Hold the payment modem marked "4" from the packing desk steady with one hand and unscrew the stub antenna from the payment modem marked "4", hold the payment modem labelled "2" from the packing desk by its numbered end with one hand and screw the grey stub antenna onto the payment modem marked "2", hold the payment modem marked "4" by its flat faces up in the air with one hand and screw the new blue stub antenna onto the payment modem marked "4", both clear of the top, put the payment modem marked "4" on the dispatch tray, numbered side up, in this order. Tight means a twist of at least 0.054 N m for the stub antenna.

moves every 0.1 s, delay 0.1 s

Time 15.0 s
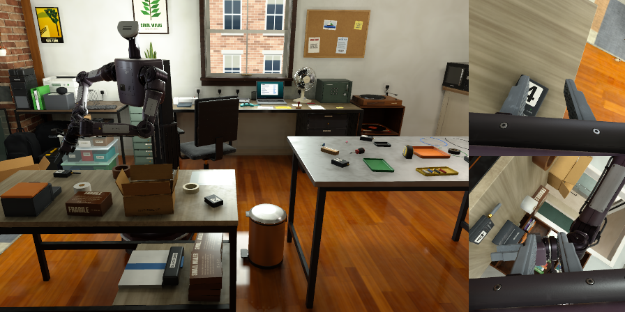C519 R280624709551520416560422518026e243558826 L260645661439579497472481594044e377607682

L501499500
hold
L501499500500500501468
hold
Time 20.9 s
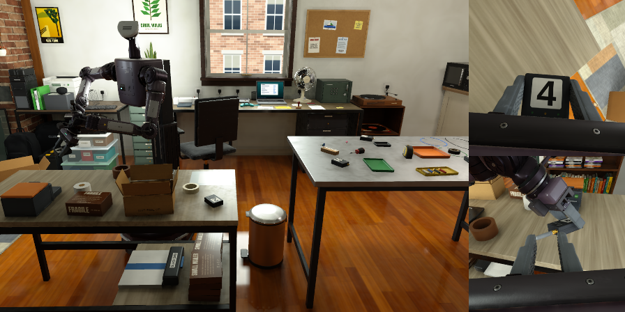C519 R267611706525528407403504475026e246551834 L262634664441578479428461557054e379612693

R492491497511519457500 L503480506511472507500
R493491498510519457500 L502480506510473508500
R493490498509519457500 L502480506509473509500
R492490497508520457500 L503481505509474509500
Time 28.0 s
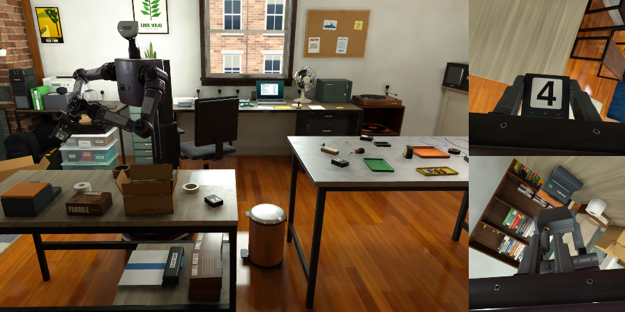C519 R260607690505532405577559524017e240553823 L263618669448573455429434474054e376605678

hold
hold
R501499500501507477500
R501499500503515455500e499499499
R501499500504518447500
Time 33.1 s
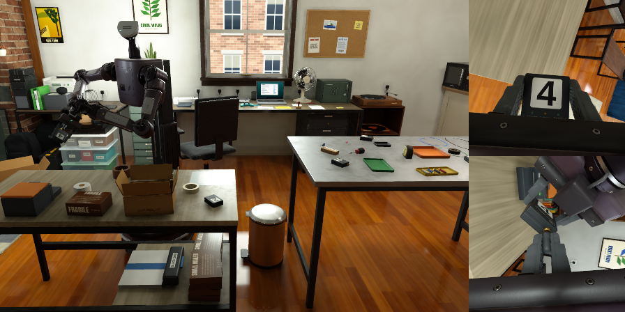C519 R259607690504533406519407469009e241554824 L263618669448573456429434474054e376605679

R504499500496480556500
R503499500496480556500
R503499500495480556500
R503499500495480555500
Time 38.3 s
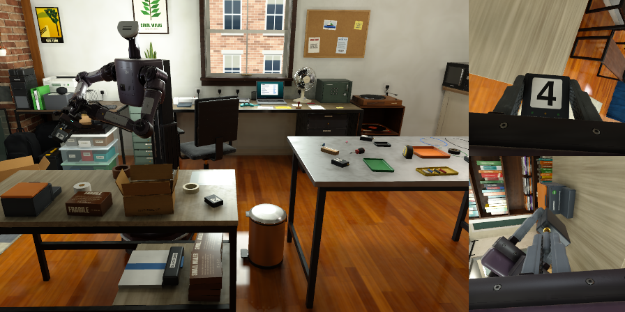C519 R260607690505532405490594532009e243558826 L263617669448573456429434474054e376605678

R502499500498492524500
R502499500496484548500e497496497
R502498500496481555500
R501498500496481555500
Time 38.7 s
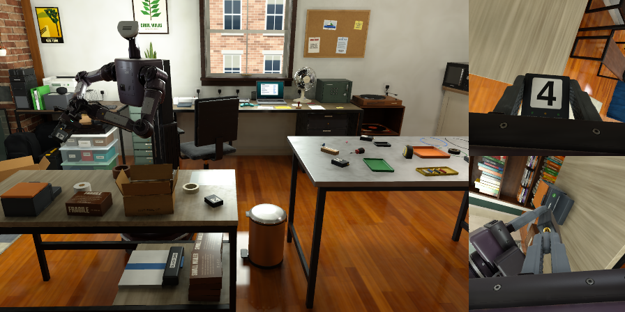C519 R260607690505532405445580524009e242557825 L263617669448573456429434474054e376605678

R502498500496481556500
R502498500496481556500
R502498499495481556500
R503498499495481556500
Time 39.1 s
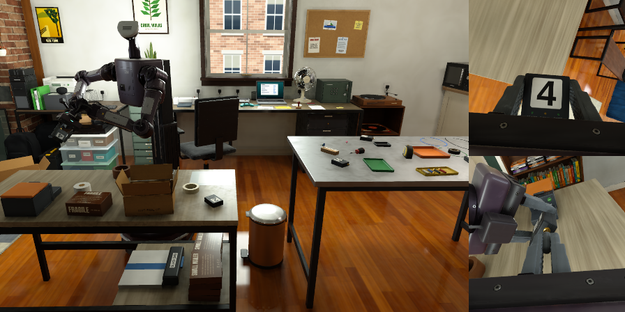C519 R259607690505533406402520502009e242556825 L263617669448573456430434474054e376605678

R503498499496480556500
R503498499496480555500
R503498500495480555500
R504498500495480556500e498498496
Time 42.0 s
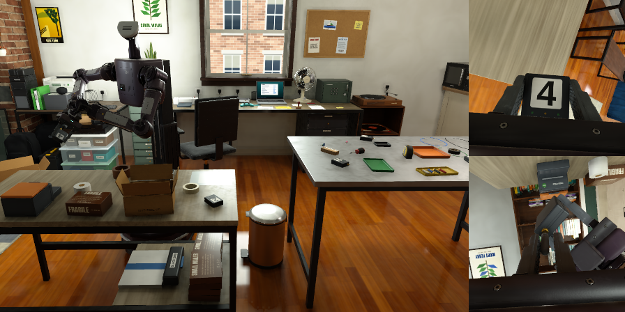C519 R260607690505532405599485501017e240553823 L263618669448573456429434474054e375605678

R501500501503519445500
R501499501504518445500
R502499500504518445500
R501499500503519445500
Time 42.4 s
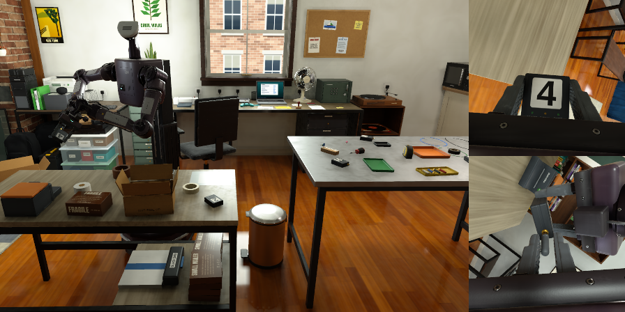C519 R260607690506532405552418476017e241554824 L263618669448573456429434474054e375605678

R501499500503519445500
R502500500504519444500
R502500500504518444500e499500498
R502499500503518445500
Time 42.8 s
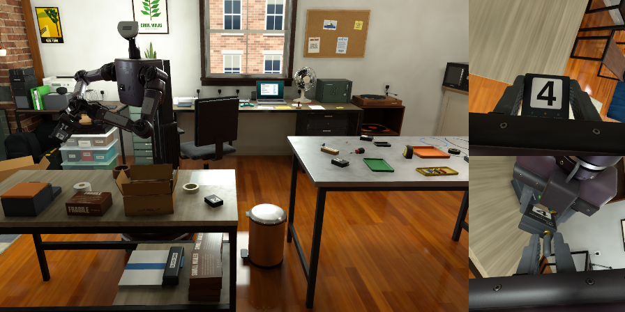C519 R260607690505532405466412468017e241556824 L263618669448573456429434474054e375605678

R501498500503519445500
R501499501504519445500
R501499501504518445500
R502499500503518445500
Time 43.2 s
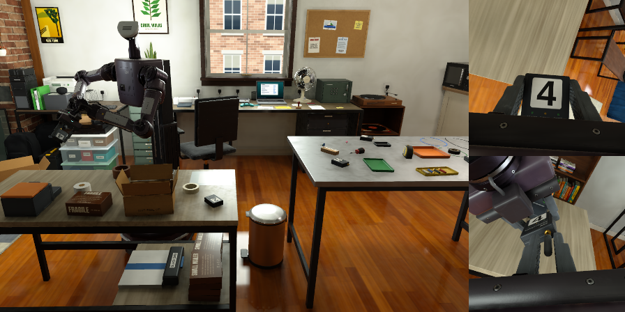C519 R260607690505532405406470485017e242556825 L263618669448573456429434474054e375605678

R502500500503519445500
R501499500504518445500
R501499500503518444500e499499499
R501500500503519444500
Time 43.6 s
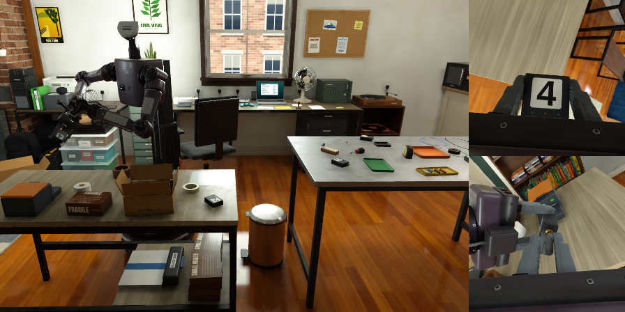C519 R260607690506532405415551512017e242557825 L263618669448573456429434474054e375605678

R502499500504518445500
R502499500504517449483
R502499500502511468500
hold
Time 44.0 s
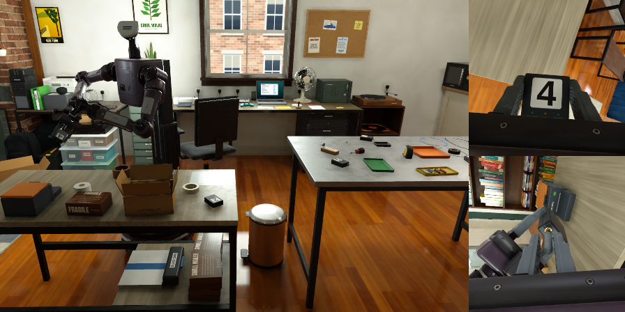C519 R260607690505532405474592530017e242557825 L263618669448573456429434474054e376605678

hold
R501500500500500500500
hold
hold
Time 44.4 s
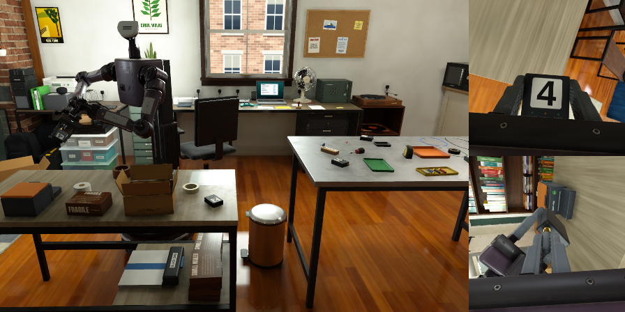C519 R260607690505532405485594531009e242558825 L263618669448573456429434474054e376605678

R501498500
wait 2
R502498500498492524500
R502498500496484547500
R502498500496481555500
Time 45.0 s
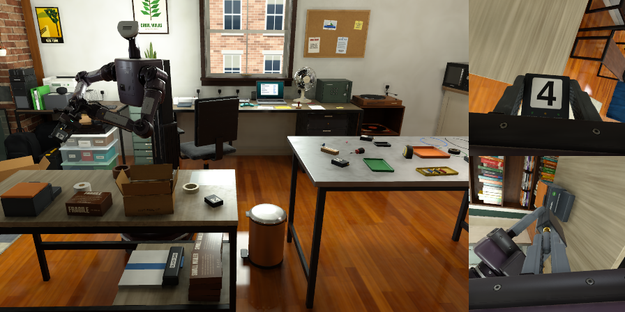C519 R260607690505532406470591529008e242557825 L263617669448573456429434474054e376605678

R502498500496481556500
R502498500495481556500
R502498500495481556500
R502498499495481556500e497497496
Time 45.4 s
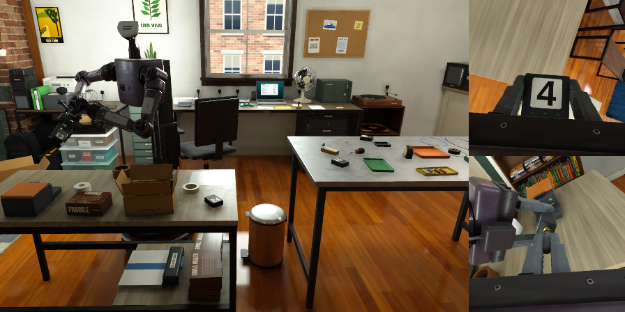C519 R260607690505533406407536507008e242557825 L263617669448573456430434474054e376605678

R503498499496480556500
R503498499496480556500 L501500500
R503498500495481556500
R503498500495480556500
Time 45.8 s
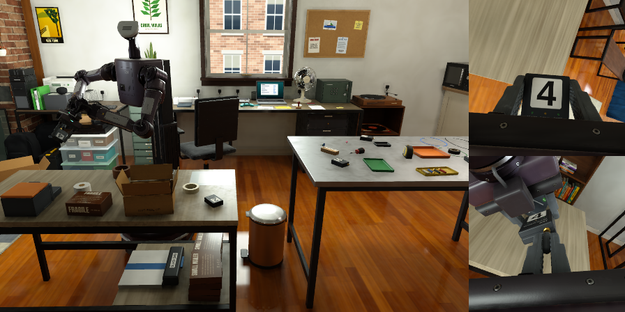C519 R259607690505533406420445477008e241555824 L263617669448573456429434474054e376605678

R504498500496480555500
R504498499496481555500
R504499499496480556500
R504499500496480556500
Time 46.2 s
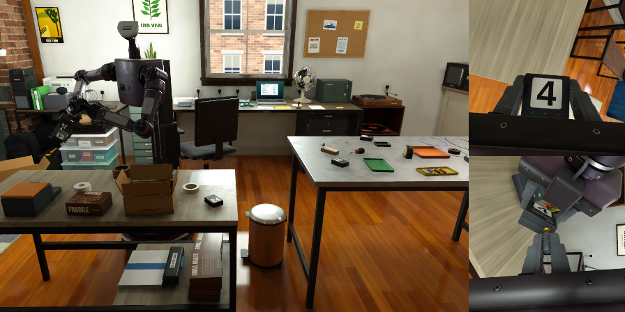C519 R259607690504532405496406467008e241555824 L263617669448573456429434474054e376605678

R504499500496480556500e498498495
R504499500496480555500e497496495
R504499500496480555500
R504500500496480556500
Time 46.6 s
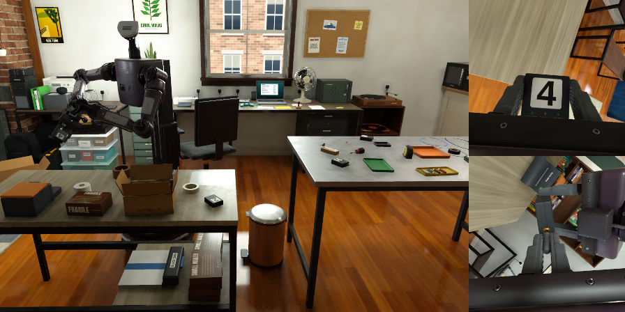C519 R259607690505532406576437482008e241554823 L263618669448573456429434474054e376605678

R503500500496481556500
R503500500496481555500
R503499500496480555500
R503499500496480556500
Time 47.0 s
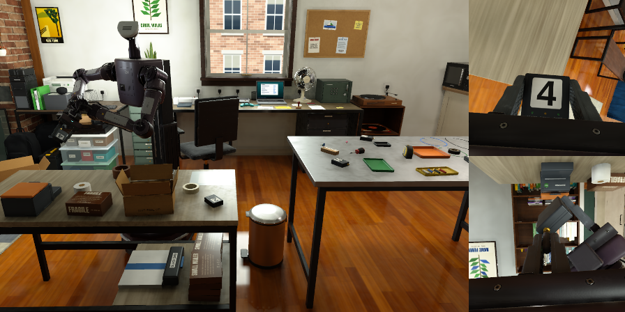C519 R259607690505532405598516510008e240553823 L263618669448573455429434474054e376605678

R502500500496482552510
R502500500497489532509
R502499500499496511500
hold
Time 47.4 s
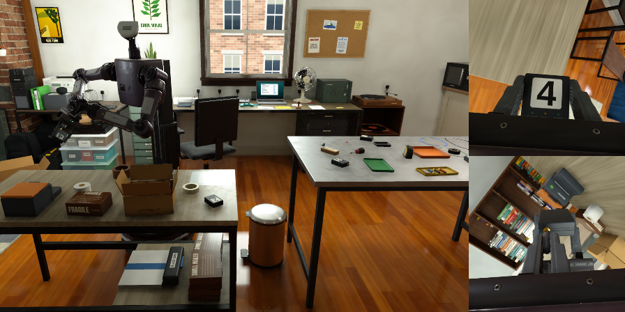C519 R260607690505532405568569526009e240553823 L263618669449573455429434474054e375605677

hold
hold
hold
hold
R501499500501507479500
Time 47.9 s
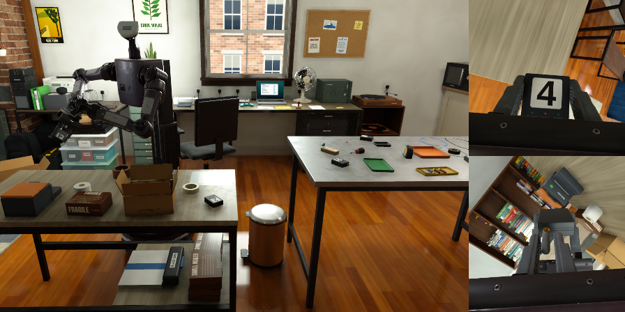C519 R260607690505532405568569527017e240553823 L263618669448573456429434474054e375605678

R501499501503514457500e500500498
R501500501503517449500
R501499500503518448500
R502500500503517448500
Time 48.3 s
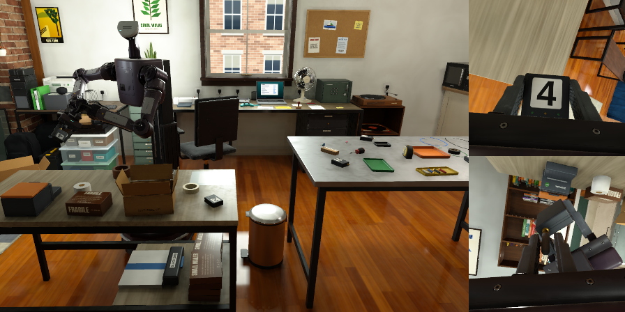C519 R260607690505532405598515511017e240553823 L263617669448573456429434474054e376605678

R502499500503517448500
R501499500504518448500
R501499500504518448500
R502500501503517448500e499499499
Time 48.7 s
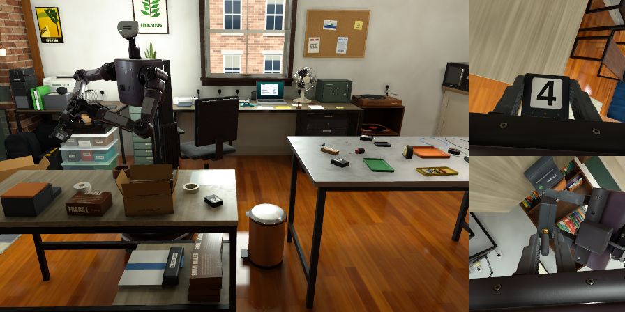C519 R260607690505532405579441484017e241554823 L263618669448573456429434474054e376605678

R502499501503517448500
R501499500503518448500
R501500500504518448500
R501499500503517448500
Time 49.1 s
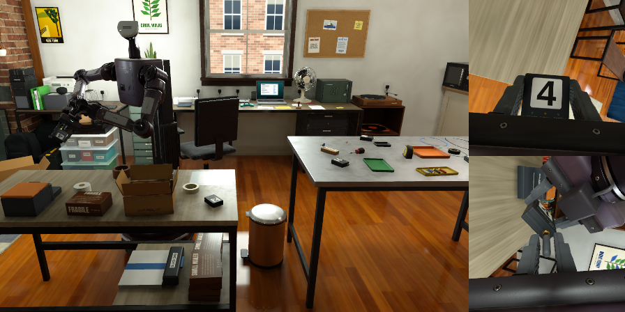C519 R260607690505532405507405469017e241554824 L263618669448573456429434474054e376605678

R501499500503517448500
R502499500503517448500
R502499500504517448500
R502499500504517448500
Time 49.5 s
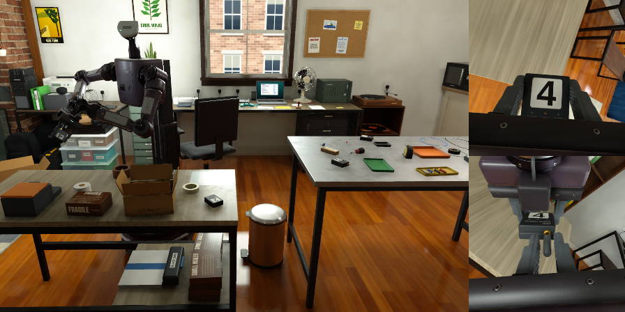C519 R260607690506531405431433474017e241556824 L263618669448573456429434474054e376605678

R501499500503518449500
R501499500503518448500
R502499500503517448500e499500498
R501499500503517448500
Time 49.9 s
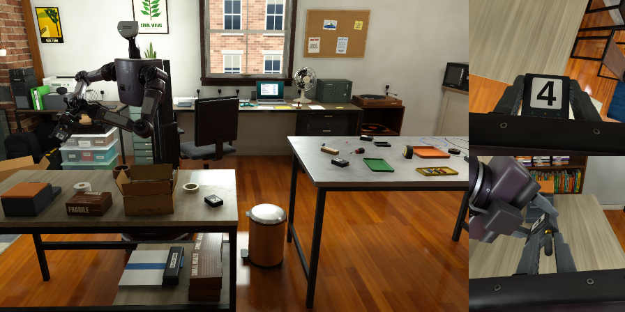C519 R260607690505531405400505496017e242557825 L263618669448573456429434474054e376605678

R501499500503517448500
R502500501504517448500
R502499500504517448500
R502499500503517448500
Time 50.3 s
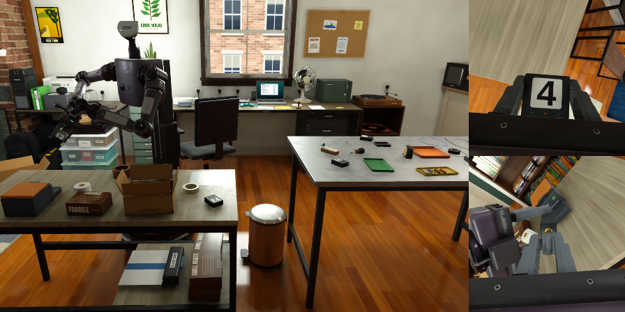C519 R260607690505532405428567518017e242557825 L263618669448573456429434474054e376605678

R501500500503516452500
R501499500502510470500
hold
R502499501500501499500
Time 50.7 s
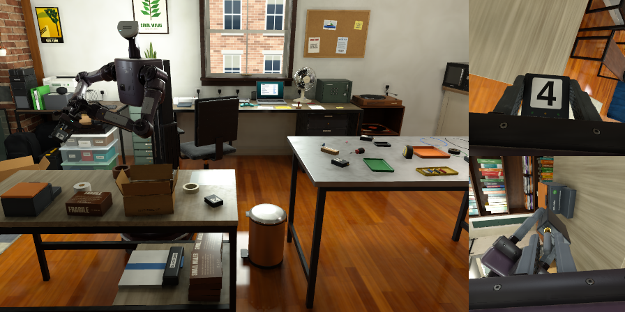C519 R260607690506532405489594531017e243558826 L263618669448573456429434474054e376605678

R502500501500500500482
hold
R501499500
hold
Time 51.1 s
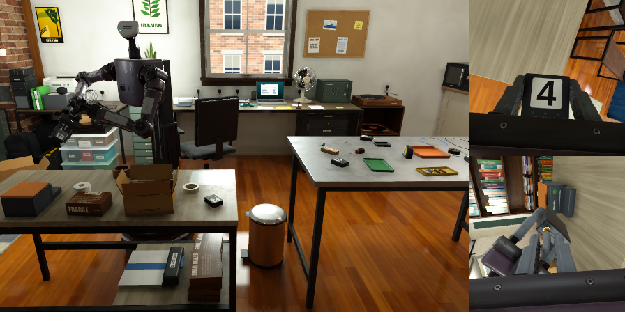C519 R260607690506532405490594531017e243558826 L263618669448573456429434474054e376605678

hold
hold
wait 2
R501499500498492524500
R501499500496485548500e497497496
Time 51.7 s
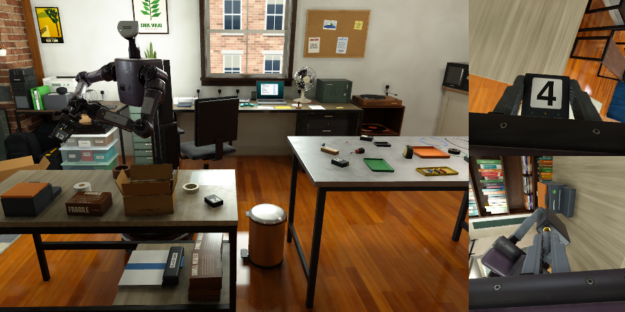C519 R260607690506532405490594531008e243558826 L263617669448573456429434474054e376605678

R501498500496482555500
R501498499496481556500
R502498499496481556500
R502498500495481556500
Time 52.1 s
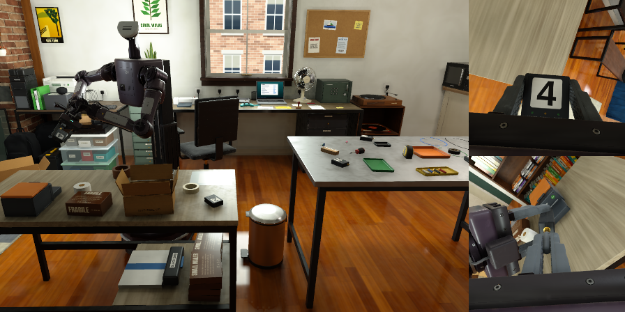C519 R260607690506533406428566519008e242556825 L263617669448573456430434474054e376605678

R502497500495481556500
R503498500495481555500
R503497500495481555500
R503497500495481556500
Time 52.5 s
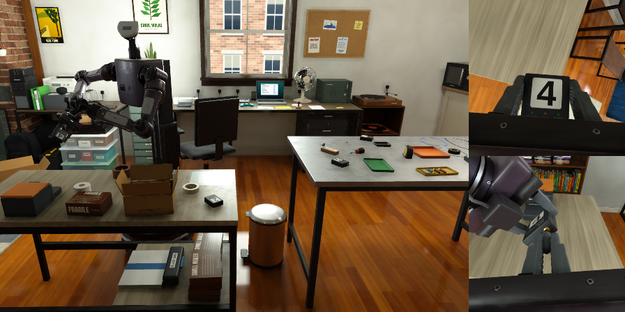C519 R259607690505533406403478487008e242556825 L263617669448573456429434474054e376605678

R503497501496480556500
R504498501496480555500e498496498
R504498501496480556500e498496497
R504498501496480556500e498496498
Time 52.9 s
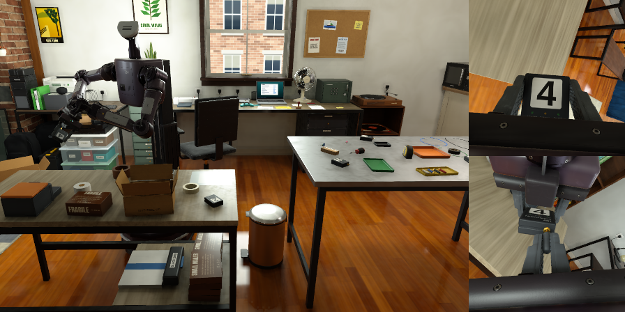C519 R259607690504533406459414469008e241555825 L263617670448573456429434474054e376605678

R504498502496480555500
R504498502496480555500
R504499502496480556500
R504499502496480556500
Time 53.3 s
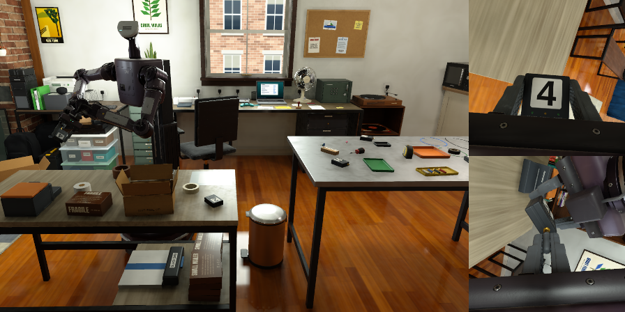C519 R259607691504532406546415473008e241553824 L263617670448573456429434474054e376605678

R503500501496480555500
R501500500497481556500
R501500500497481556500
R502500501496481556500
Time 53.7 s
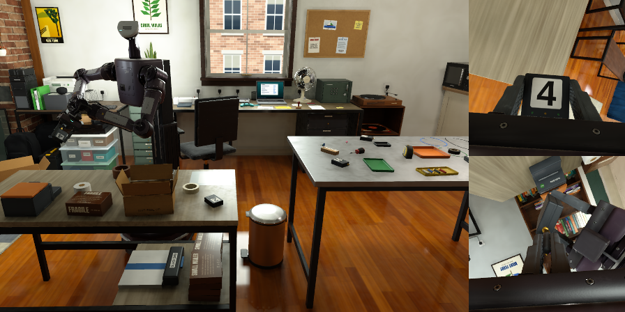C519 R260606691505532405598480499008e241553824 L263618669448573456429434474054e376605678

R502500501496481556500
R502499500497483552500
R502499500498489533500
hold
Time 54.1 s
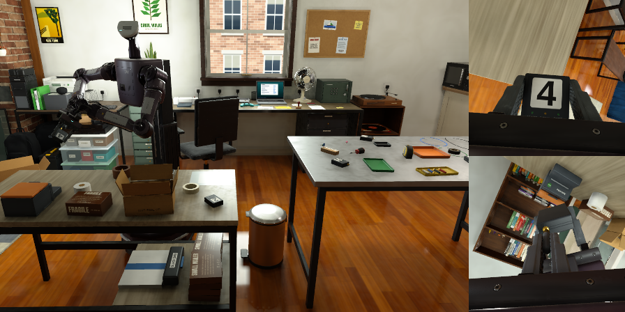C519 R260607691505532405578558524008e241553824 L263618669448573456429434474054e376605678

hold
R501499500
R501499501
R501497504
R501496509 L501500500500501500500
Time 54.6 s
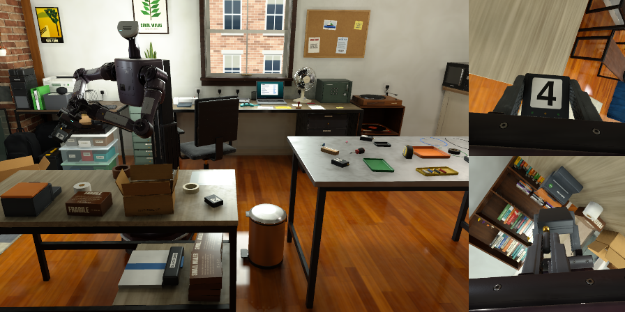C519 R260607691506532405571565526008e241553824 L263618669448573456429434474054e376605678

R501494516 L501504498497505497500
R500493521 L501510495494512494500
R500494518 L500519490489522489500
R501495511 L500528486484530485500
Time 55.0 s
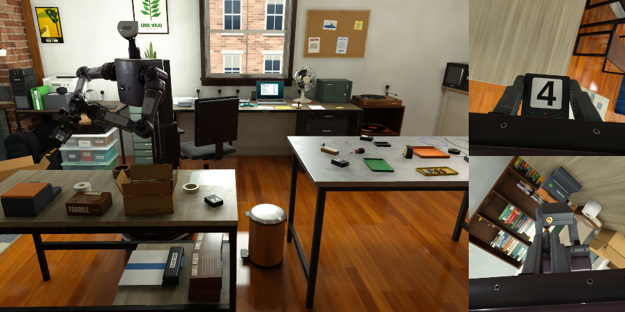C519 R259604697505532405571565526008e244549831 L262620668448574457424437483054e377606680

R501498504 L499532483481535484500e508505507
L499534482480537484500
L499534483480538484500
R502499501 L499534483480538485500
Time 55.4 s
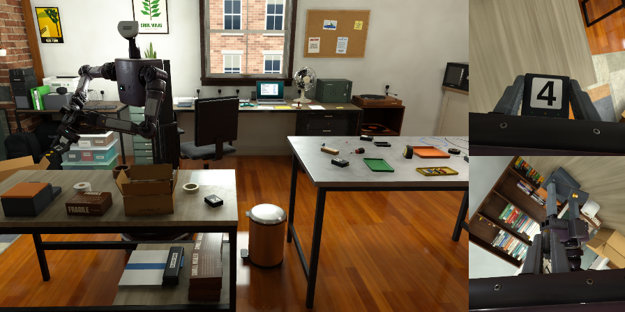C519 R259603700506532405571565526008e245548833 L262632662446575463416456532054e380608682

L500536484482535487500
L500537487484531489500e497487480
L500535491489522493500
R501499500 L501532495494512496500
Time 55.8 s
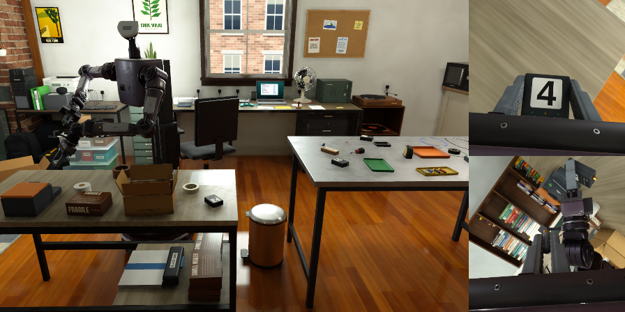C519 R259603700506532405571565526008e246548834 L261650654444578471447493584054e381602673

L501524498497505498500
L501516500
L501509500
L502504500
